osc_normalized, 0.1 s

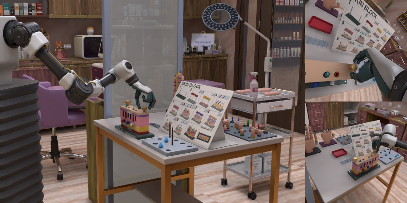R 439 -544 158, -1 0 -100, 49 -87 0, 35, tips 15 22 124, 24 71 125, 7 72 125, -10 40 66, -21 40 59. Base. Camera -1438 -1453 588, 89 41 -19, 42 -91 0

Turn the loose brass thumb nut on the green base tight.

[0.000, 0.000, 0.000, -0.004, -0.001, 0.285, 0.28, 0.000, 0.000, 0.000, 0.000, 0.000, 0.000, 0.000, 0.000, 0.000, 0.000, 0.000, 0.000, 0.000, 0.000, 0.000, 0.000, 0.000, 0.000]
